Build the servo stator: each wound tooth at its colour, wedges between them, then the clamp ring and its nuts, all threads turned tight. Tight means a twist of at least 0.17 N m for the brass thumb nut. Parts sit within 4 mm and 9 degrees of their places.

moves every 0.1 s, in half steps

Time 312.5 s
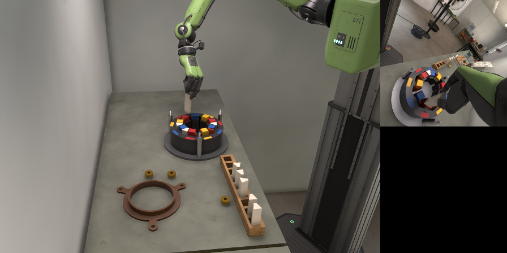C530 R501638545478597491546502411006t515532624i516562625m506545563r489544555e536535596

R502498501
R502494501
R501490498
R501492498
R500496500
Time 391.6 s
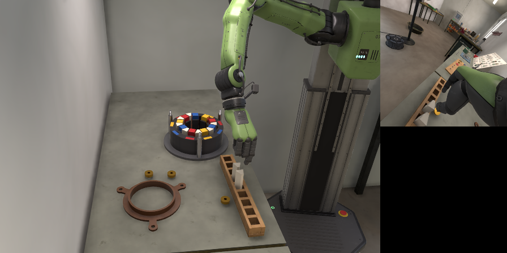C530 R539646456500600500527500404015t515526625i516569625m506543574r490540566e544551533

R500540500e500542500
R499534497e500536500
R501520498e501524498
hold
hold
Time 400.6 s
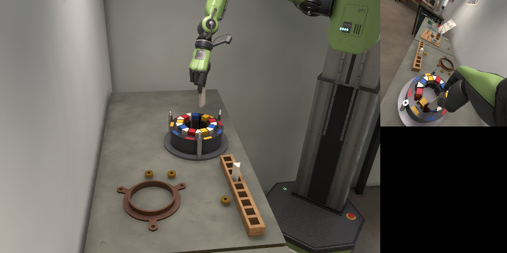C530 R512632547501600501466501406005t515534624i516564625m507544563r490543556e545531612

hold
hold
hold
R500504500
R500516500e500516500
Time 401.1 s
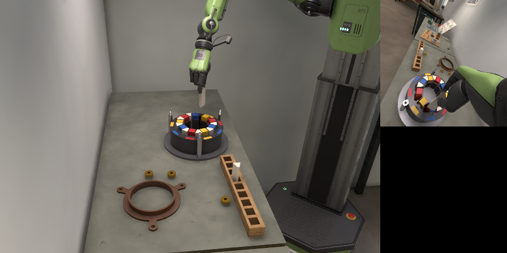C530 R512633547501600501466501406005t515534624i516564625m507544563r490543556e545531611

R501528498e501530503
R501530498e501532503
R501516498t507537481i508461479m500501499r500501499e500518500
Re500506500
hold
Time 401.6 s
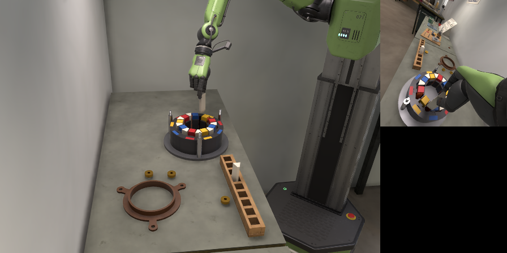C530 R513638546501600501466501406005t518534624i515564625m507545562r490543555e545537612

hold
hold
Rt502537481
hold
R500500500
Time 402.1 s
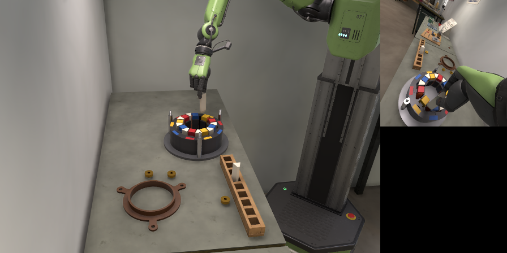C530 R513638546501600501466501406006t519534624i515564625m507545562r490544555e545536612

hold
hold
hold
Rt501537481
hold
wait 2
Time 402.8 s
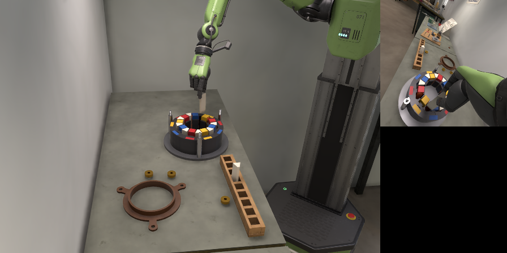C530 R512638546501600501466501406006t518534624i515564625m507545562r490544555e545537611

hold
R500486500497492501500
R502474501497484503500
R502468501495480502500t501537481i508461478
R501472503497482503500
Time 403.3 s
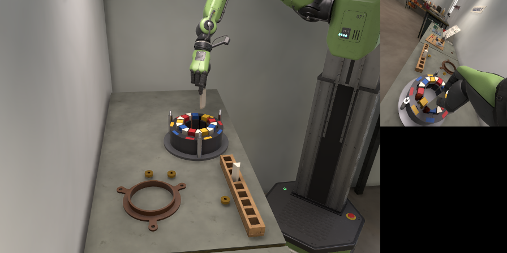C530 R513633546499600498477498403006t517534624i515564625m507545562r490544555e546536615

R500482500497488501500
hold
hold
hold
hold
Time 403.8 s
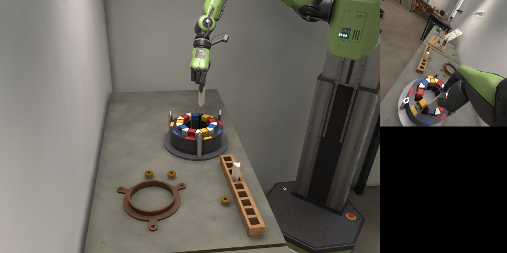C530 R513631546499600498480498402005t515534624i516564625m507545562r490544555e546535616

hold
hold
hold
hold
hold
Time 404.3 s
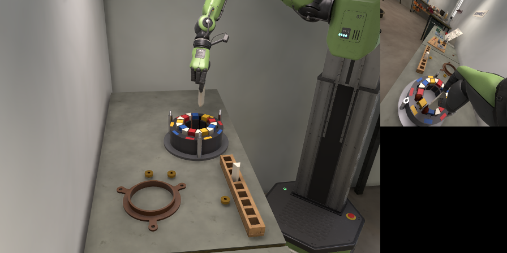C530 R513631546499600498480498402005t514534624i516564625m507545562r490544555e546535616

R500504500500504500500
R500510500499510497500
R501512498499512497500
R501512498498512499500
hold
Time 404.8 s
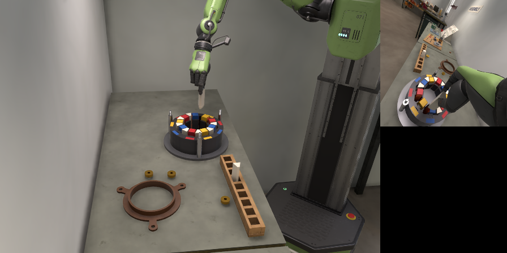C530 R513634546500600497472497404005t513534624i516564625m507545562r490544555e546536616

Rt507536481
R500500500
hold
hold
hold
R500502500
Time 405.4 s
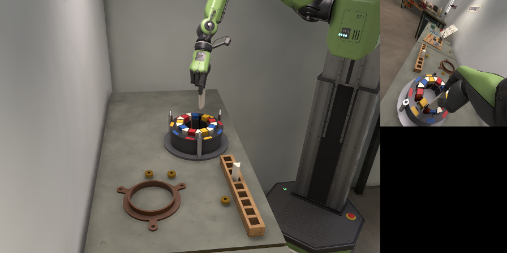C530 R513634546500600497472497404006t514534624i516564625m507545562r490544555e546536616

hold
R500504500
R501504498
R503506499
R501506498
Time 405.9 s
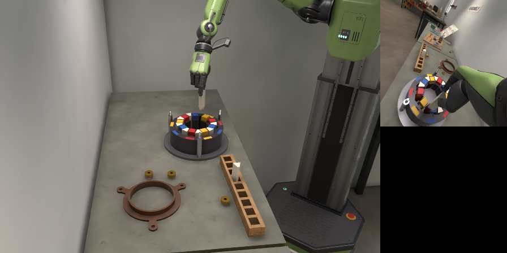C530 R513635546500600497472497404006t514534624i516564625m507545562r490544555e546538616

R500506500
R500506500
R500508500
R500510500t508537481i508461479
R500510500e501508498
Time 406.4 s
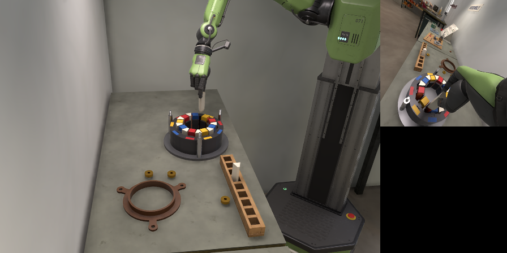C530 R513637546500600497472497404006t515534624i515564625m507545562r490544555e546540616

R501510498e501508498
R501510498e501510498
R500508500e501508498
R500510500t503537481i508462479e500508500
R502510501e500510500
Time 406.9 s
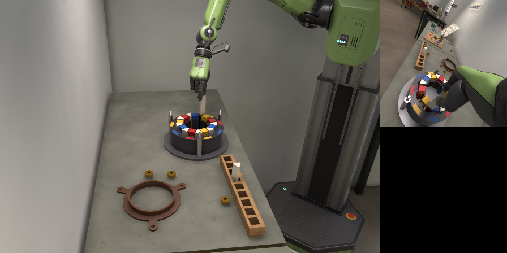C530 R513640546500600497472497404006t518533624i515563625m507545562r490544555e546542616

R502510501e500510500
R500508500e501510498
R500508500e501510498
R500508500e501508498
R501508498e501508498
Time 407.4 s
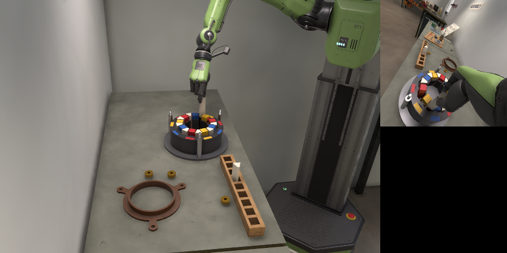C530 R513643546500600497472497404006t518533624i515563625m507545562r490544555e546545616

R501508498t502537481e501508498
R500506500
R500504500
R502506501
hold
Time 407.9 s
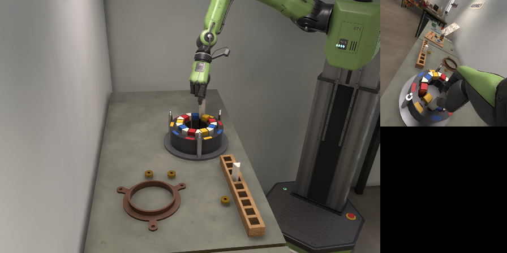C530 R513644546500600497472497404006t517533624i515563625m507545562r490544555e546547616

R500504500
hold
hold
hold
R501504498e501506498
R501518498e501518498
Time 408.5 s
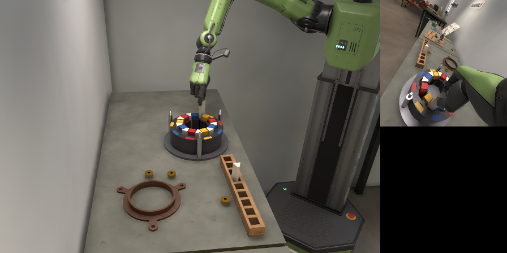C530 R513645546500600497472497404006t517533624i515563625m507545562r490544555e546547616

R500534500e500534500
R500546500e499542497
R500552500t502537481i508461478e500546496
R501548498e500544496
R501538498e500542500
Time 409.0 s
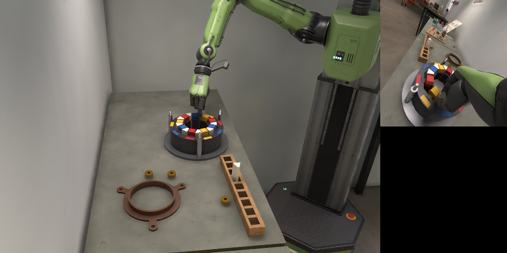C530 R513658546500600497472497404006t515534624i516564625m507545562r490544555e546559616

R499520497e502524501
hold
hold
hold
hold
